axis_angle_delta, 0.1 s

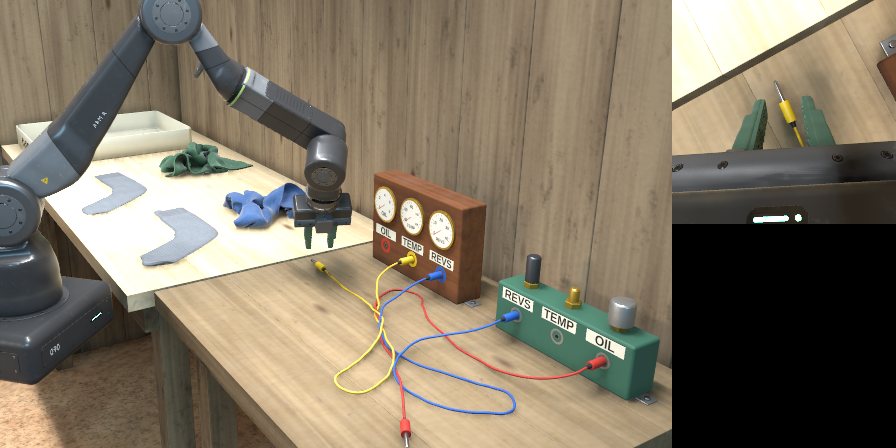R 522 341 924, -19 46 -87, 92 39 0, 34. Base. Camera 923 -1043 1474, -24 91 -34, 97 26 0

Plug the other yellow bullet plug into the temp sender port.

position: -0.2 0.0 -0.5; rotation: -0.02 0.02 1.00 3.0
